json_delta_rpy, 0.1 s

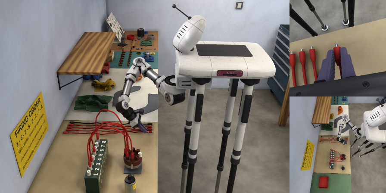R 420 61 71, -62 1 -78, 2 100 -1, 12. Base. Camera 344 1630 1202, 4 -87 -49, -100 -5 0

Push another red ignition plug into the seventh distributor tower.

{"arm": {"position": {"x": 3.2, "y": 21.8, "z": 9.5}, "rotation": {"roll": -1.0, "pitch": -3.5, "yaw": -0.5}, "grip": 0.00}}
